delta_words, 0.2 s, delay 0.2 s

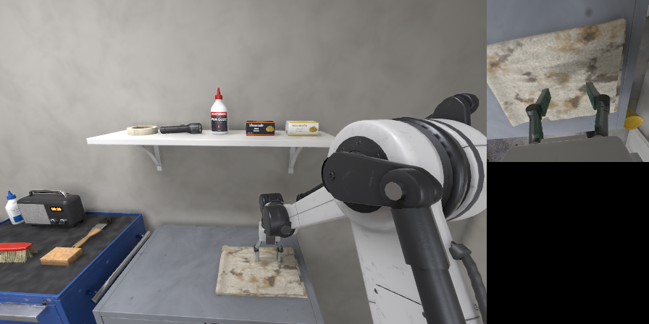R 99 596 588, 0 100 0, 100 0 -2, 72. Base. Head 3 18. Camera 691, 0 31 95, 100 0 0

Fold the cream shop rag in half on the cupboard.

R right 84 up 11 near 1 tipaway 0 close 28 B500500500
